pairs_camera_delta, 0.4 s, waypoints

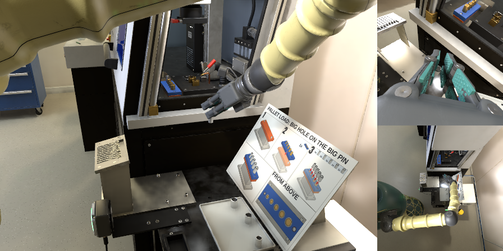R 69 -52 906, -54 33 78, 73 -28 63, 13. Camera 630, 0 -91 -41

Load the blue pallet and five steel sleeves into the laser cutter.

position x=-35 y=-116 z=+83 rotation rx=+0.1 ry=+0.2 rz=+0.0 grip=-7
